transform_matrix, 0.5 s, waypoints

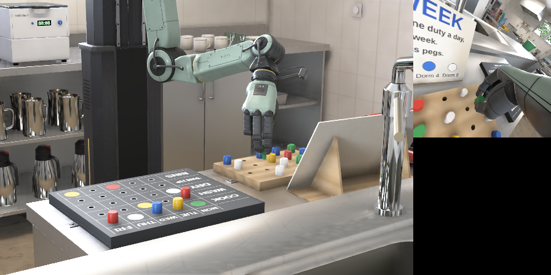R 535 59 67, 0 0 -100, 64 -77 0, 12, tips 20 41 148, 31 71 150, 9 71 149, -13 50 70. Camera 1855 -1032 511, -80 55 -24, 57 82 1
matrix: 0.767 0.642 0.003 0.535 0.642 -0.767 0.001 0.059 0.003 0.001 -1.000 0.067; gripper: 0.012; thumb: 0.020 0.041 0.148; index: 0.031 0.071 0.150; middle: 0.009 0.071 0.149; ring: -0.013 0.050 0.070

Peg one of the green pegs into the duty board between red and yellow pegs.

matrix: 0.786 0.619 -0.003 0.560 0.619 -0.786 0.001 -0.058 -0.002 -0.002 -1.000 0.083; gripper: 0.000; thumb: 0.022 0.061 0.141; index: 0.029 0.060 0.146; middle: 0.008 0.061 0.145; ring: -0.013 0.052 0.067
